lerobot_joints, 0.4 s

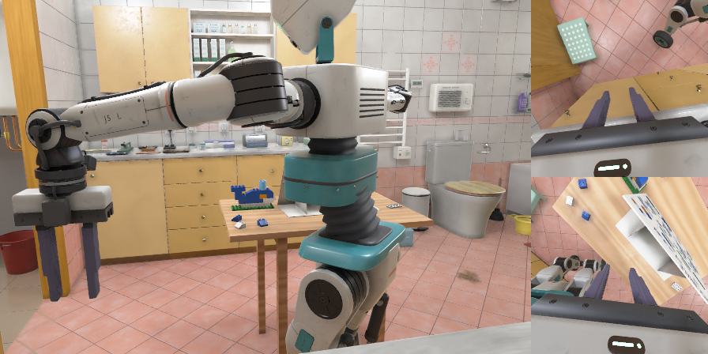R joints 97 95 -76 132 -76 105 43, 279 -382 300, 0 1 -100, -6 -100 -1, 46. L joints 82 121 -93 96 93 -80 -71, 169 661 181, 0 0 -100, -71 -70 0, 46. Torso joints 386. Base. Camera -417 938 475, 58 -79 -19, -81 -59 -1
{"right_j1.pos": 96.8, "right_j2.pos": 94.7, "right_j3.pos": -76.3, "right_j4.pos": 132.1, "right_j5.pos": -76.0, "right_j6.pos": 105.0, "right_j7.pos": 43.0, "right_grip.pos": 36, "left_j1.pos": 82.4, "left_j2.pos": 121.1, "left_j3.pos": -92.5, "left_j4.pos": 96.3, "left_j5.pos": 92.9, "left_j6.pos": -80.4, "left_j7.pos": -70.7, "left_grip.pos": 36, "t1.pos": 385.6, "forward.pos": 0.0, "left.pos": 0.0, "turn_left.pos": 0.0}

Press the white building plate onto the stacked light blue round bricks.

{"right_j1.pos": 94.8, "right_j2.pos": 106.8, "right_j3.pos": -71.3, "right_j4.pos": 119.0, "right_j5.pos": -79.4, "right_j6.pos": 111.1, "right_j7.pos": 38.2, "right_grip.pos": 36, "left_j1.pos": 82.3, "left_j2.pos": 121.1, "left_j3.pos": -92.2, "left_j4.pos": 96.3, "left_j5.pos": 92.9, "left_j6.pos": -80.6, "left_j7.pos": -70.7, "left_grip.pos": 36, "t1.pos": 384.2, "forward.pos": 0.0, "left.pos": 0.0, "turn_left.pos": 0.0}
